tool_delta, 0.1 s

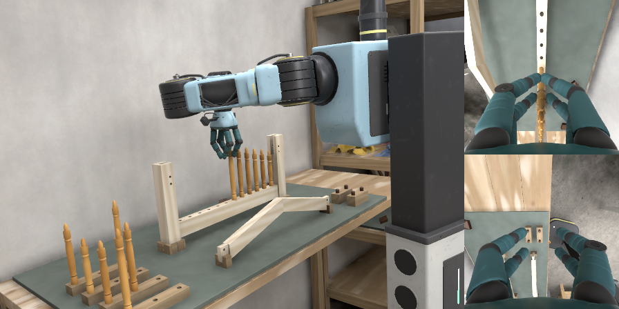R 489 173 1546, 0 100 0, 73 0 -69, 43, tips 19 -30 131, 19 30 131, -19 30 131, -19 -30 131. L -38 243 1355, 0 100 0, -73 0 69, 0, tips 19 5 131, 19 -8 131, -19 -14 131, -19 14 131. Base. Camera 485, -1 18 98, 100 8 0

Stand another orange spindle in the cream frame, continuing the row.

R500500500500500500501t500500500i500501500m500501500r500499500 L500501498500500500503t500506500i500496500m500500499r500499499 B500500500
